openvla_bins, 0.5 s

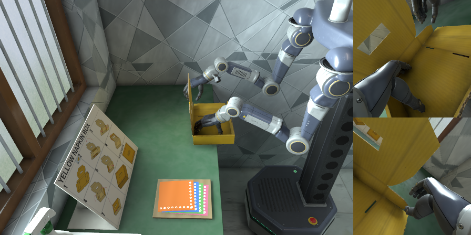R 88 -107 1523, -15 81 56, -99 -9 -13, 34, tips 15 23 125, 21 71 126, 4 72 125, -12 72 122, -28 73 109. L 165 71 1377, 5 75 66, 89 26 -37, 96, tips 15 14 122, 21 -106 124, 3 -115 124, -12 -107 121, -28 -101 104. Base. Camera 1730, -6 -78 -62

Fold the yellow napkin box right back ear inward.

153 147 132 137 121 125 90 128 128 128 128 128 128 128 128 128 128 128 128 128 128 128 128 128 128 128 128 128 252 128 127 128 128 128 128 129 135 129 128 128 128 128 128 128 128 128 128
